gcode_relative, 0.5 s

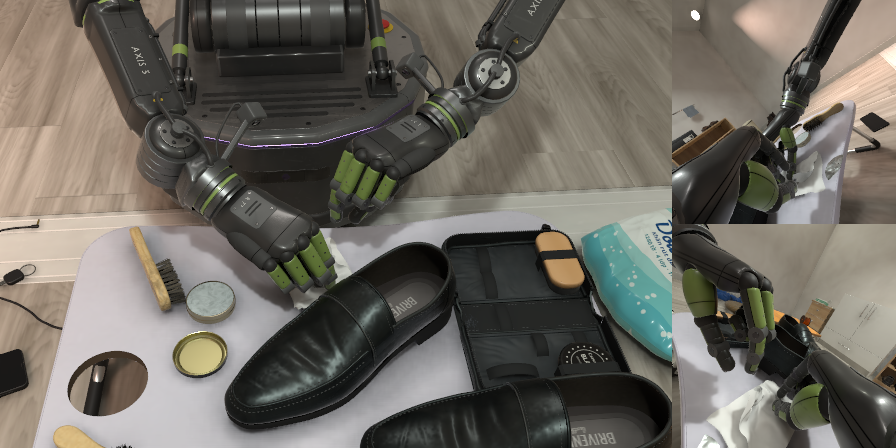R 582 38 278, 13 44 -89, 68 61 40, 0, tips 16 39 124, 16 56 125, 6 44 74, -10 40 66, -22 39 59. L 515 74 320, 27 -44 -86, -46 73 -51, 6, tips 15 -32 124, 15 -62 126, 6 -44 74, -10 -40 66, -22 -39 60. Camera 1152 13 883, -74 5 -67, 7 100 0

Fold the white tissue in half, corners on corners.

T1 G91 G1 X0.0 Y0.0 Z0.0 A0.0 B0.0 C0.0 S2.0
T1 M100 (thumb) -0.2 -1.0 -0.1
T2 G91 G1 X10.1 Y-13.8 Z-13.9 A0.0 B0.0 C0.0 S6.3
